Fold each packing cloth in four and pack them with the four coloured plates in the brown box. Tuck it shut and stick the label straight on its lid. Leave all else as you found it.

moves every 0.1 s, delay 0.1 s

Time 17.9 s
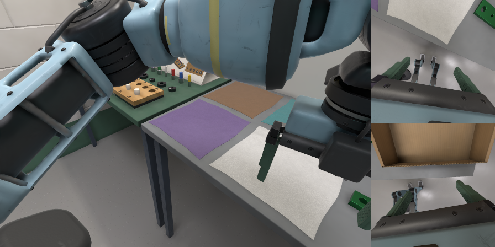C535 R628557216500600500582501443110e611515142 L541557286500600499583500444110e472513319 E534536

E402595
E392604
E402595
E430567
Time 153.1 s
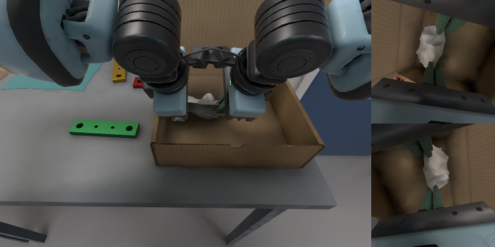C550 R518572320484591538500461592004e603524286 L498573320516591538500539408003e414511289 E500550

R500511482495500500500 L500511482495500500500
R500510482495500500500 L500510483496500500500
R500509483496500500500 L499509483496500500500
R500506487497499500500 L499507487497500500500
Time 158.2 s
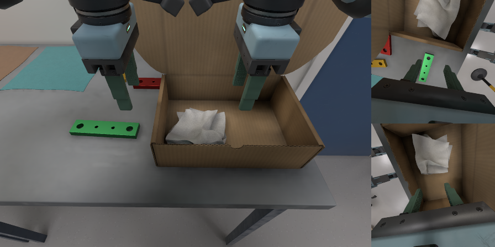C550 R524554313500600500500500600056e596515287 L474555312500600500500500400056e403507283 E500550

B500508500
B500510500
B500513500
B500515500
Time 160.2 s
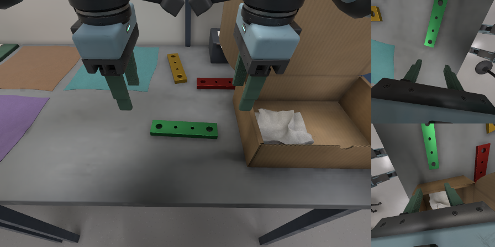C550 R524554313500600500500500600056e596515287 L474555312500600500500500400056e403507283 E500550

B500539501
B500539501
B500539500
B501540500
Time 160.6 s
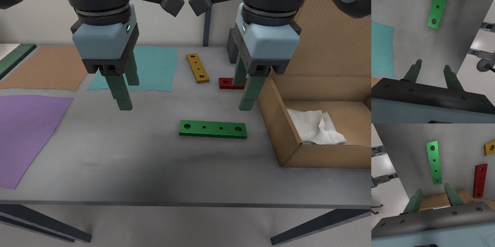C550 R524554313500600500500500600056e594515287 L474555312500600500500500400056e401507283 E500550

B501540500
B500541500
B500541500
B500541500
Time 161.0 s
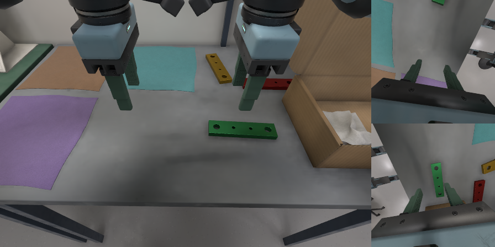C550 R524554313500600500500500600056e594515287 L474555312500600500500500400056e401507283 E500550

B500540500
B500540500
B500540500
B500540500
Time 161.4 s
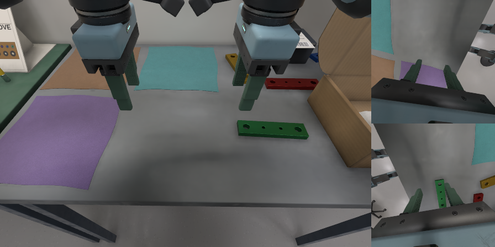C550 R524554313500600500500500600056e594515287 L474555312500600500500500400056e401507283 E500550

B501539500
B501538500
B500537500
B500536500
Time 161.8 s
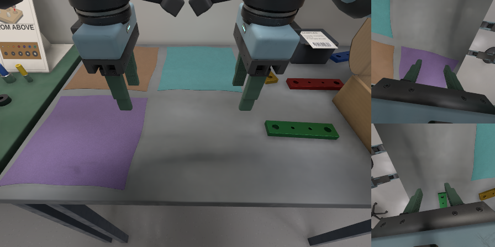C550 R524554313500600500500500600056e594515287 L474555312500600500500500400056e401507283 E500550

B500535500
B500534500
B500533500
B500532500
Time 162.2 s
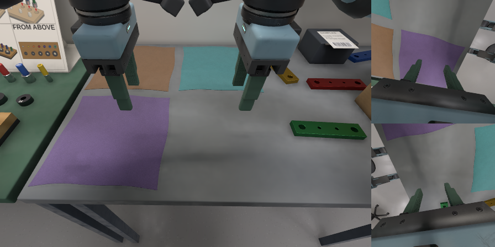C550 R524554313500600500500500600056e596515287 L474555312500600500500500400056e403507283 E500550

B500530500
B500529500
B500528500
B500526500
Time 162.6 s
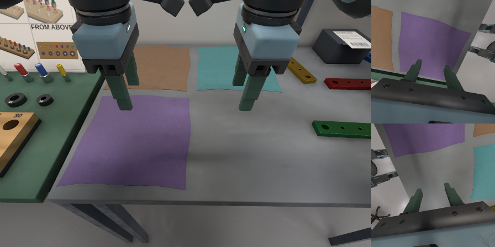C550 R524554313500600500500500600056e596515287 L474555312500600500500500400056e403507283 E500550

B500524500
B500522500
B501520500
B501518501
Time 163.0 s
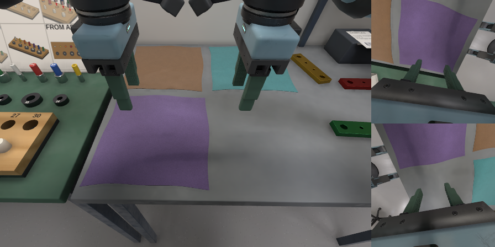C550 R524554313500600500500500600056e595515287 L474555312500600500500500400056e402507283 E500550

B500517500
B500515500
B500513500
B500511500
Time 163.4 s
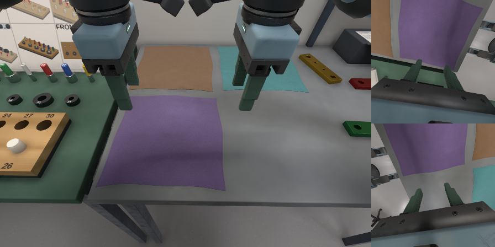C550 R524554313500600500500500600056e596515287 L474555312500600500500500400056e403507283 E500550

B500509500
B500507500
B500504500
B500502500
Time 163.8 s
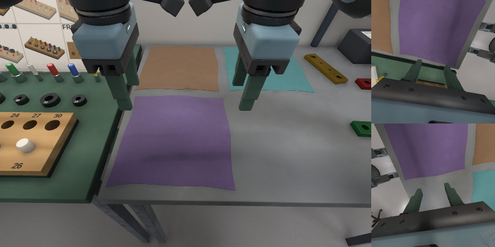C550 R524554313500600500500500600056e596515287 L474555312500600500500500400056e403507283 E500550

hold
hold
hold
R499504500 L498504501500500500497
R497510501500500500495 L496510502500500500495
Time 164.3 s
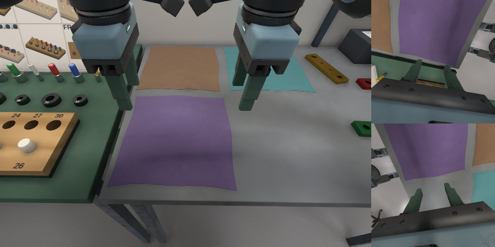C550 R524554313500600500500500600056e596515287 L474556313500600500500500400055e403507283 E500550

R495519502 L494519503
R493526503500500500497 L492526504500500500497
R493530502 L492530504
R495532501 L493532504e493515502
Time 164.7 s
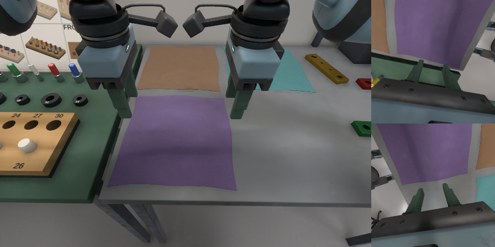C550 R522563314500600500500500600048e595519289 L472564314500600500500500400048e401511283 E500550

R496532501e498513504 L495532503500501500500e495513502
R497531500e499512503 L496532502e496512502
R498530500e500514503 L498531502
R499530500499500500497e500515503 L499529501500500500497e499508502
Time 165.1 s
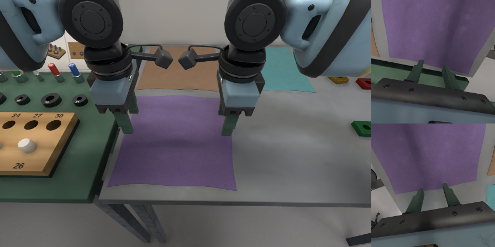C550 R520577314500600500500500600048e594525291 L469578315500600500499500400048e398517285 E500550

R500522500500500500497 L500522500e500511503
R500513499 L500513500
R500506500 L500506500
L500502500
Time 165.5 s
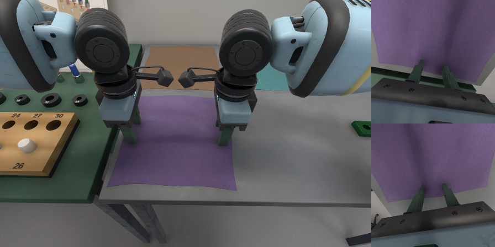C550 R520585314500600500500500600045e594530291 L469586315500600500499500400045e398522286 E500550

hold
hold
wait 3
R500501500500500500490 L500501500500500500490
R500501500500500500490 L500501500500500500490
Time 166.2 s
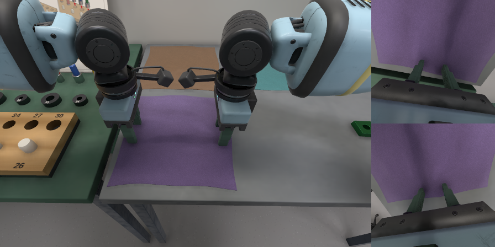C550 R520585314500600500500500600037e594530291 L469586315500600500499500400038e398522286 E500550

L500501500500500500490
R500501500500500500503 L500501500500500500503
R500501500500500500492
R500501500500500500490 L500501500500500500490
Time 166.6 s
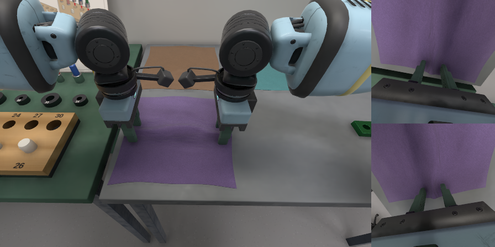C550 R520585314500600500500500600038e594530291 L469586315500600500499500400038e398522286 E500550

L500501500500500500490
L500501500500500500490
hold
L500501500500500500504
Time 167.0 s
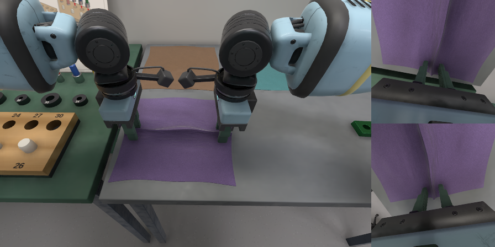C550 R520585314500600500500500600028e594530291 L469586315500600500499500400026e398522286 E500550

hold
R500501500499500500503
hold
hold
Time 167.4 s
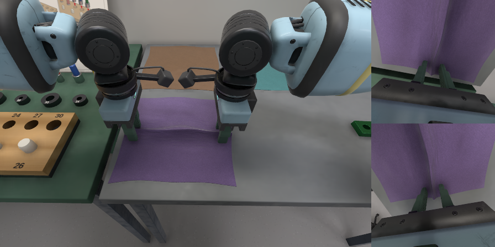C550 R520585314500600500500500600030e594530291 L469586315500600500499500400030e398522286 E500550

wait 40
R500501500500500500490 L500501500500500500490
R500501500500500500490 L500501500500500500490
R500501500500500500490 L500501500500500500490
hold
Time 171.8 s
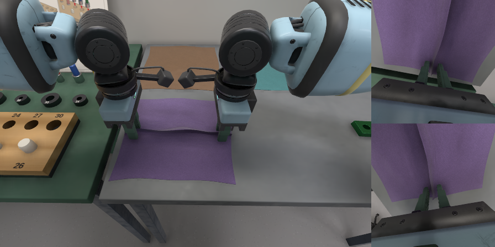C550 R520585314500600500500500600019e594530291 L469586315500600500499500400020e398522286 E500550

R500501500500500500493 L500501500500500500493
hold
R501501500500500500494 L499501501500500500494
R501501500500500500494 L499501501500500500494
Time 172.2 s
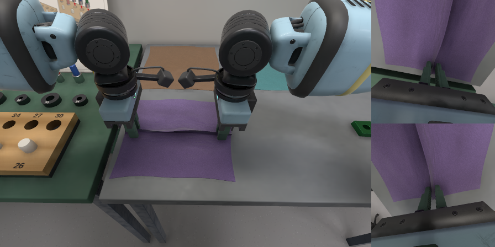C550 R520585314500600500500500600005e594530291 L469586315500600500499500400005e398522286 E500550

L500501500
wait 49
R500498500 L500498500
R500493501 L500493500
R500485501 L500485500
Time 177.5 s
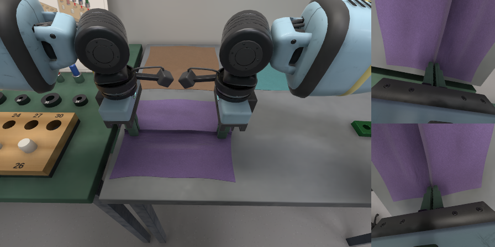C550 R520584314500600500500500600003e594530291 L469586315500600500499500400003e398522286 E500550

R500478500 L500478500
R500475500 L500475500
R500474500 L500474499
R501475500 L501474499
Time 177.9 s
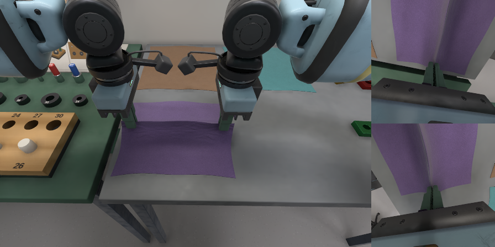C550 R520576314500600500500500600003e594526291 L469578315500600500499500400003e398519285 E500550

R501474500e499484497 L501474498e502485496
R502472498 L502473497e502483495
R503472496500501500500 L502472495
R504475495 L503474493
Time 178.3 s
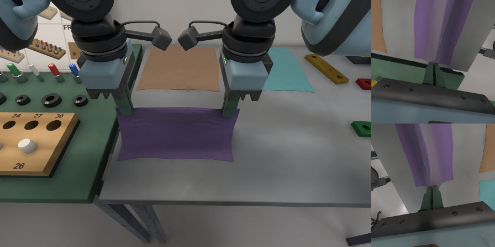C550 R521563313500600500500500600003e594519289 L470565314500600500499500400003e399511283 E500550

R504478493 L504478492
R504483489 L504484489
R504487485 L504488484
R504491480 L504491479
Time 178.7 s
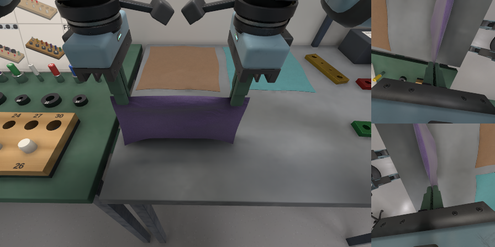C550 R522554309500600500501500600003e596515287 L472556310500600500499500400003e400508281 E500550

R504494477 L504493477
R504497480 L504496481e498494496
R503499487 L503499487e498494496
R501500494
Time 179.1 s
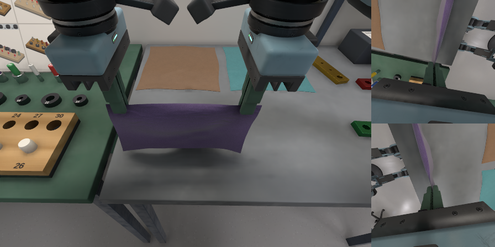C550 R524552301500600500501500600003e599514285 L473553301500600500499500400003e399505280 E500550

L500500499
hold
hold
hold
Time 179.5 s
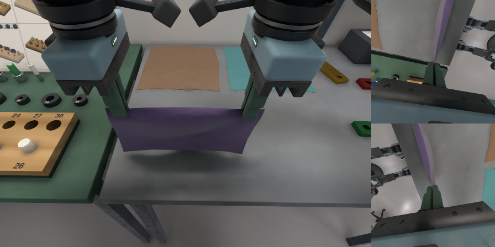C550 R524552300500600500501500600003e599514285 L474553300500600500499500400003e399505279 E500550

hold
R500500500
hold
hold
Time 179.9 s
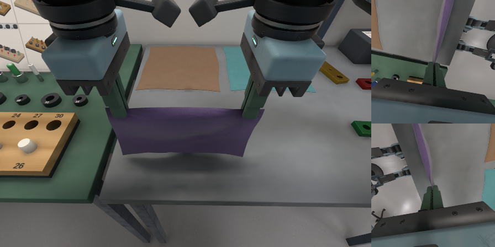C550 R524552300500600500501500600003e599514285 L474553300500600500499500400003e399505279 E500550

hold
hold
hold
hold
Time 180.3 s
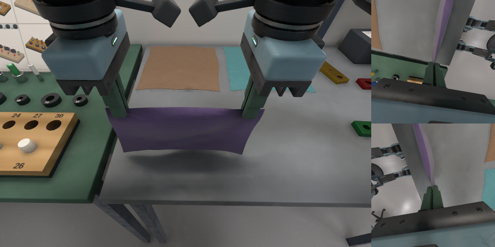C550 R524552300500600500501500600003e599514285 L474553300500600500499500400003e399505280 E500550

hold
hold
hold
hold
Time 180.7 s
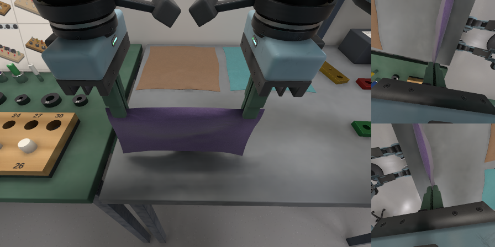C550 R524552300500600500501500600003e599514285 L474553300500600500499500400003e399505280 E500550

R500503500e500498499 L500503500
R500506501 L500507501
R501511503 L500512503
R501515505499500500500 L501515505499500500500
